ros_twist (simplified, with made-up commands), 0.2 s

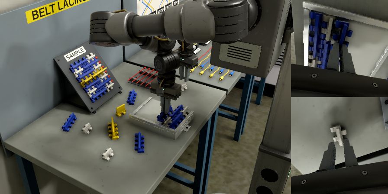R 374 -179 60, 0 1 -100, 98 -19 0, 18. L 314 114 74, 0 0 -100, 100 0 0, 5. Base. Camera -181 1057 815, 44 -71 -54, -85 -53 0

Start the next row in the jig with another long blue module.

right_twist: {linear: {x: 0.000, y: 0.000, z: 0.000}, angular: {x: 0.00, y: 0.00, z: 0.00}}
right_gripper: {position: 0.018}
left_twist: {linear: {x: 0.000, y: 0.002, z: -0.007}, angular: {x: 0.00, y: 0.00, z: 0.00}}
left_gripper: {position: 0.000}
cmd_vel: {linear: {x: 0.000, y: 0.000}, angular: {z: 0.00}}
